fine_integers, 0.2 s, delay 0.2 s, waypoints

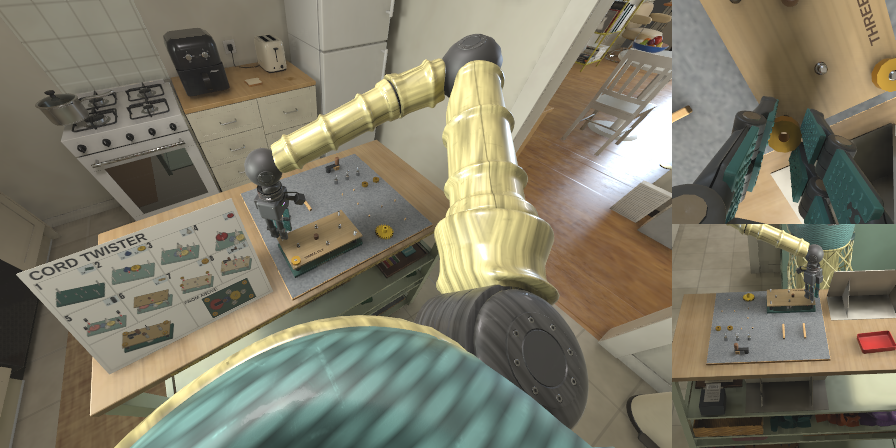R 592 -188 1012, 0 0 -100, -66 75 -1, 23. Base. Head -36 50. Camera 114 -46 1594, 52 -38 -76, -59 -81 0
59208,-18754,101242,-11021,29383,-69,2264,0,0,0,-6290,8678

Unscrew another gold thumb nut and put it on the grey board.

61117,-26327,103242,-3899,31254,-34,0,0,1,3,-6285,8675
